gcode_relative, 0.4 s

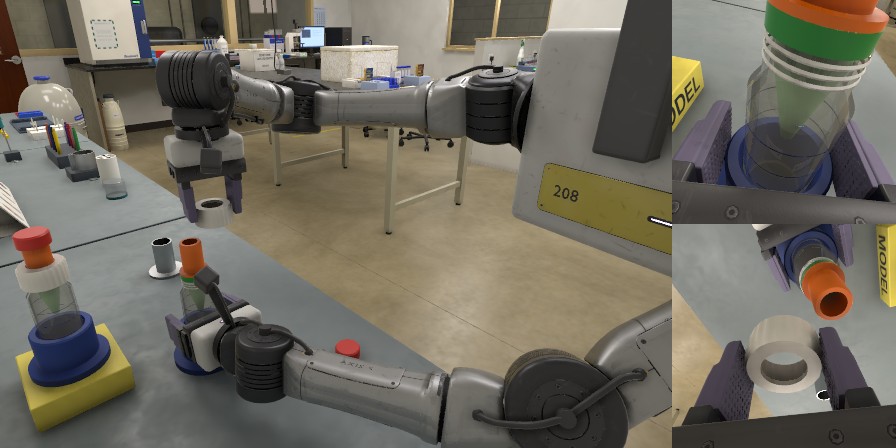R 492 -353 235, 0 0 -100, 100 -4 0, 53. L 535 -340 68, 17 -98 -13, -98 -18 0, 76. Base. Camera 660 234 467, -50 -77 -41, -84 55 -1

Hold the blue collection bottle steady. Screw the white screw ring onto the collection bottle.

T1 G91 G1 X20.5 Y8.2 Z-0.5 A0.0 B0.0 C0.0 S48.3
T2 G91 G1 X0.0 Y0.0 Z0.0 A0.0 B0.0 C0.0 S65.7
